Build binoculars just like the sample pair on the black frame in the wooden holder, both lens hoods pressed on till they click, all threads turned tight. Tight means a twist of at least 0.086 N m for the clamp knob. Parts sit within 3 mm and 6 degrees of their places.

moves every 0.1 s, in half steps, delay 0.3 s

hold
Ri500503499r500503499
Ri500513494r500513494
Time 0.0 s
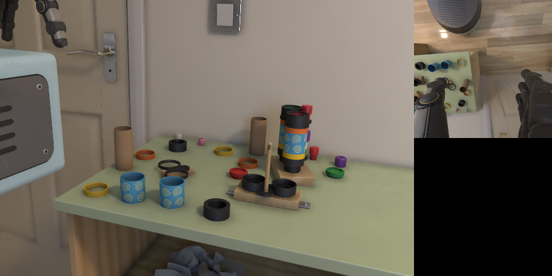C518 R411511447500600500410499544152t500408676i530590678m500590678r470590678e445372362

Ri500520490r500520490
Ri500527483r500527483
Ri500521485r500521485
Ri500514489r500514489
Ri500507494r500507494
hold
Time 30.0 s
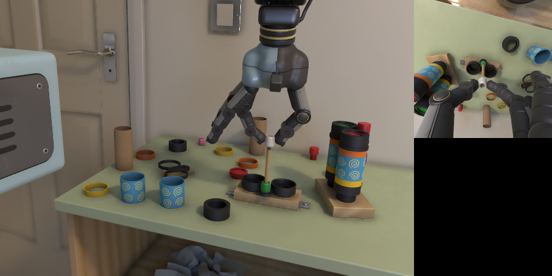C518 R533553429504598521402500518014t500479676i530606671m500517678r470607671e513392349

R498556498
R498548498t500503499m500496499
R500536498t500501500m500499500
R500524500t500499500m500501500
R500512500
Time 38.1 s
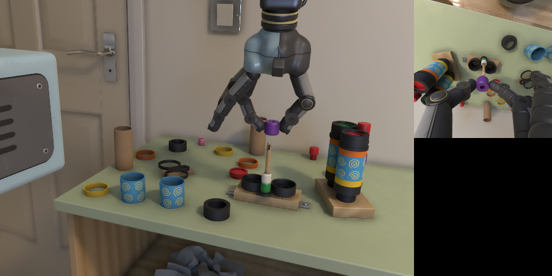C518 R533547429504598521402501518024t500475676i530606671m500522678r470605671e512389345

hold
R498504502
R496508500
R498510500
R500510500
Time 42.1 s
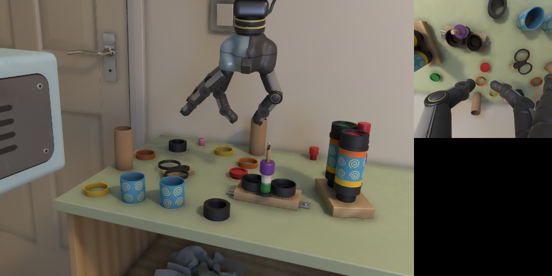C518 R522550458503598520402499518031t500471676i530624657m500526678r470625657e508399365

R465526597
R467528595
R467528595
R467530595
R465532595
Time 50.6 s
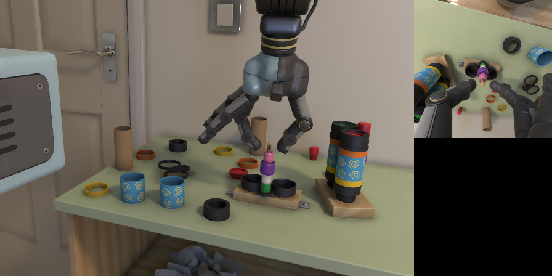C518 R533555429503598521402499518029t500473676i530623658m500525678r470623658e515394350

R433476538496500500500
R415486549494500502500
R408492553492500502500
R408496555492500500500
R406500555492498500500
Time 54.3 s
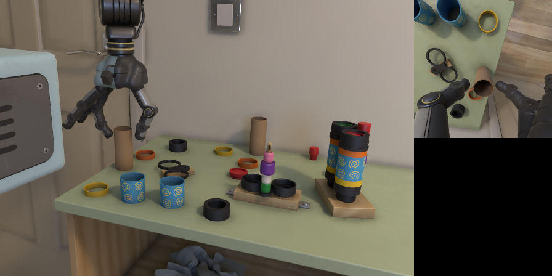C518 R453567472500600500401500517055t500459676i530624657m500538678r470624657e474411398

Rt500506500m500495500
Rt500506500m500495500
Rt500506500m500495500
Rt500501500m500498500
Rt500503499i500497503m500494498r500497503
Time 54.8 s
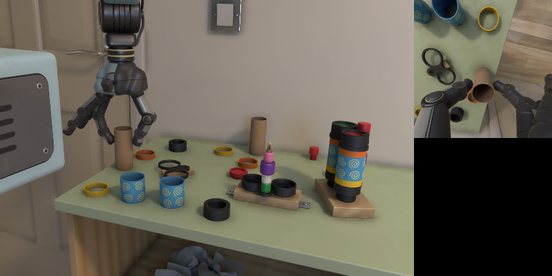C518 R453570472500600500401500517041t500467676i530624657m500531678r470624657e473413400

R500498500i500494505m500493498r500493506
R502486500t500505498i500493506m500492498r500493506
R504474498i500492506r500492506
R516464492t500505499i500492506r500492506
R534460485i500492506r500492506
R557464474500496500500i500492505r500492505
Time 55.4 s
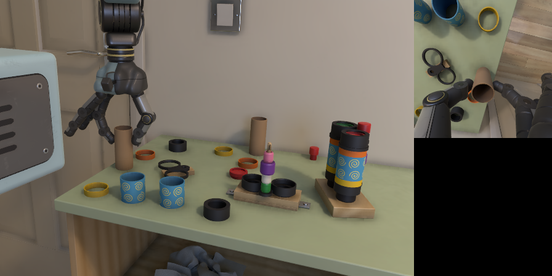C518 R453569472500600500401500517038t500468676i530619661m500530678r470619662e474412400

R575470464500494500500
R587476457500492500500i500496503
R591480457500492500500i500498501r500498501
R593486455498492500500
R595488455498492500500
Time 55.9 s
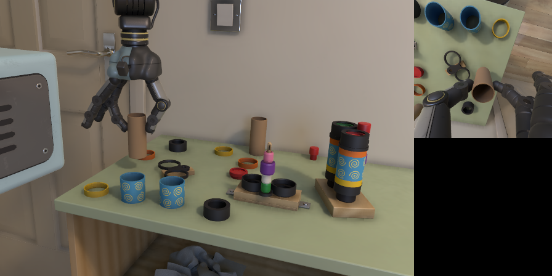C518 R464560467500600501401500515037t500469676i530607670m500530678r470607670e480405391

R595490457500492500500
R593490455500492500500
R593492455498492500500
R595492455498492498500
R595494457500492498500
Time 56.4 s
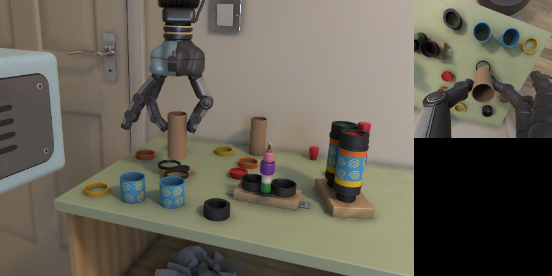C518 R489556456500600501400500507037t500469676i530605671m500530678r470606671e494400379

R593494457500492500500
R587496459500494500500e551506452
R579500462500496500500
R561504470
R543508481500498498500
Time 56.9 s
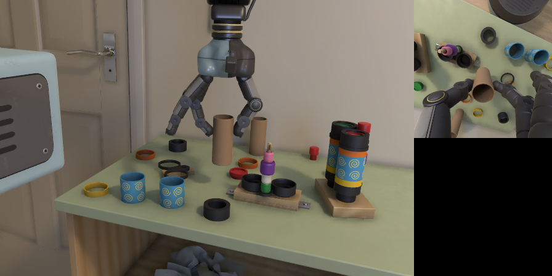C518 R513554445500600501400500499037t500469676i530605671m500530678r470605671e507399367

R524514489
R508518496
R500512498
hold
R500500500
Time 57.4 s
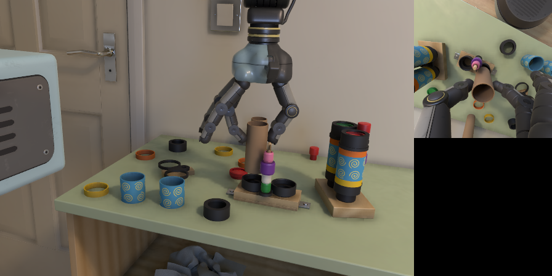C518 R528556438501600501400501496037t500469676i530605671m500530678r470605671e515401361

hold
hold
hold
hold
hold
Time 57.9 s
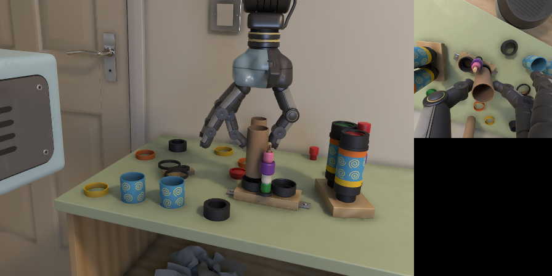C518 R528557438501600501400501497037t500469676i530605671m500530678r470605671e515402362

R498500500
hold
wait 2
R500500500500500502500
R498502500
R500506500
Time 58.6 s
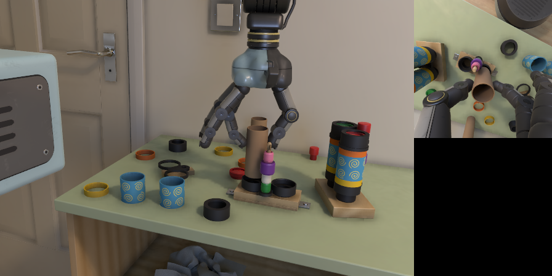C518 R528557438501600501400501497037t500469676i530605671m500530678r470605671e515402362

R498508500
R500510500
R500510500
R500510500
R498510500
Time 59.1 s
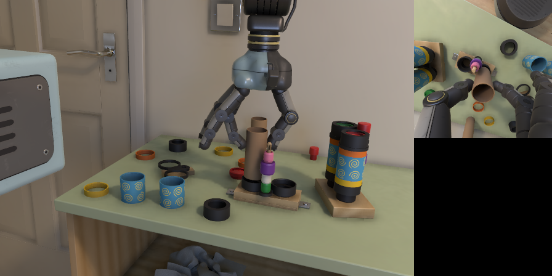C518 R528559438500600501400500497037t500469676i530605671m500530678r470605671e516403362

R500510500t500502499m500497499
R500510500t500499500m500499500
R500506500m500501500
hold
R500500500t500499500m500501500
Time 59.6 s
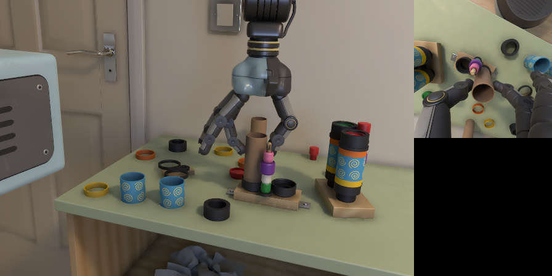C518 R528561438500600501400500497038t500468676i530605671m500530678r470605671e517405363

Rm500501500
Rt500494500i500501499m500505500r500501499
Rt500494500i500510494m500505500r500510494
Ri500514491r500513491
Ri500514490r500513491
R500492500i500509493r500510492
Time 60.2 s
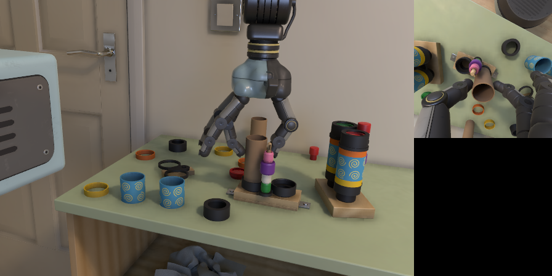C518 R528562438500600501400500497043t500466676i530605670m500533678r470605671e517405364

R500480500i500506495
R500462500r500504497
R500444500i500502498r500502498
R500438504t500498500m500502500
R502444512
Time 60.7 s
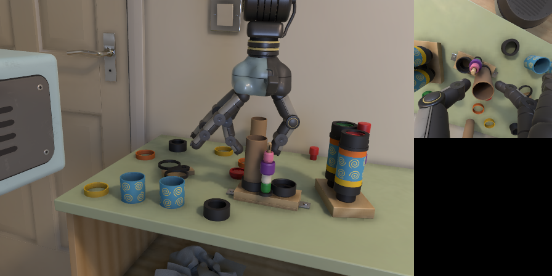C518 R528560438500600501400500497052t500461676i530622659m500537678r470622659e516404363

R505462532498502500500
R510476554500506500500
R510488578502510500500
R515498592504512500500
R515506600504512500500
